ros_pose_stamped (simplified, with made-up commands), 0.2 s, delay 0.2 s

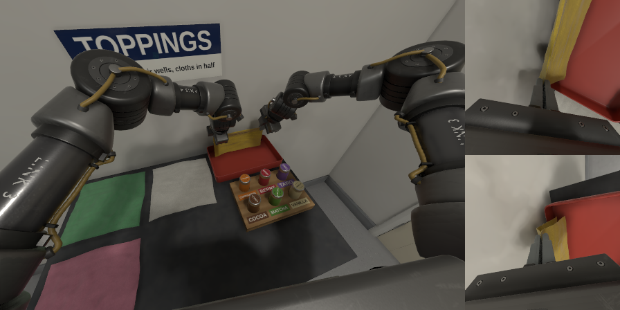R 710 -242 133, 57 10 -82, -81 -14 -58, 3. L 671 -24 133, 57 10 -82, -81 -14 -57, 3. Base. Head -9 46. Camera 130 -12 569, 69 -10 -72, -15 -99 0
right_pose: {position: {x: 0.7096, y: -0.2419, z: 0.1325}, orientation: {x: -0.730, y: 0.613, z: -0.195, w: 0.230}}
right_gripper: {position: 0.0028}
left_pose: {position: {x: 0.6713, y: -0.0236, z: 0.1330}, orientation: {x: -0.729, y: 0.615, z: -0.192, w: 0.232}}
left_gripper: {position: 0.0025}
base: {forward: 0.0000, left: 0.0000, turn_left: 0.000}
head: {pan: -0.151, tilt: 0.800}

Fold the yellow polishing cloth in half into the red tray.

right_pose: {position: {x: 0.6938, y: -0.2441, z: 0.1177}, orientation: {x: -0.737, y: 0.619, z: -0.175, w: 0.209}}
right_gripper: {position: 0.0044}
left_pose: {position: {x: 0.6559, y: -0.0256, z: 0.1186}, orientation: {x: -0.735, y: 0.620, z: -0.174, w: 0.211}}
left_gripper: {position: 0.0000}
base: {forward: -0.0002, left: 0.0000, turn_left: 0.000}
